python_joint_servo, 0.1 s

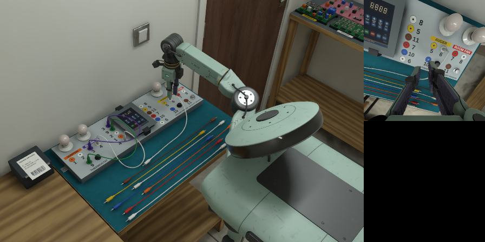R joints 63 115 -85 71 -68 103 -9, 752 -243 1002, 0 -1 -100, 34 -94 1, 18. Torso joints 583. Base. Camera -166 676 2112, 48 -52 -70, -70 -71 5
arm.servo_j([1.104, 2.004, -1.479, 1.234, -1.195, 1.795, -0.153])
arm.gripper.move(0.018)
torso.move(0.583)
base.move(0.000, 0.000, 0.000)

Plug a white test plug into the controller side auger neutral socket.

arm.servo_j([1.163, 1.997, -1.413, 1.423, -1.171, 1.785, -0.262])
